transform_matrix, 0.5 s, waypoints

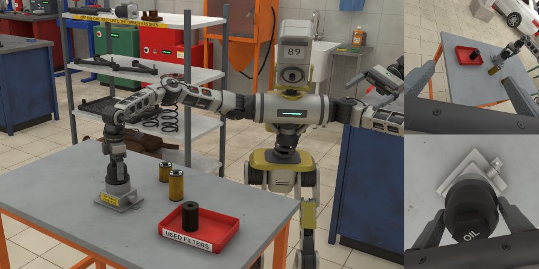R 403 -637 122, 0 0 -100, 87 50 0, 80. L 407 172 428, 43 -81 -41, -75 -57 34, 110. Base. Camera 1784 -239 815, -93 -6 -36, -7 100 1
right matrix: -0.495 0.869 0.001 0.403 0.869 0.495 -0.001 -0.637 -0.001 0.000 -1.000 0.122; gripper: 0.080
left matrix: 0.508 -0.746 0.430 0.407 -0.158 -0.572 -0.805 0.172 0.847 0.341 -0.408 0.428; gripper: 0.110
base: 0.000 0.000 0.000

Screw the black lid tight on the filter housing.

right matrix: -0.248 0.969 0.002 0.402 0.969 0.248 -0.002 -0.637 -0.003 0.001 -1.000 0.122; gripper: 0.028
left matrix: 0.507 -0.747 0.430 0.407 -0.158 -0.571 -0.805 0.172 0.847 0.341 -0.408 0.428
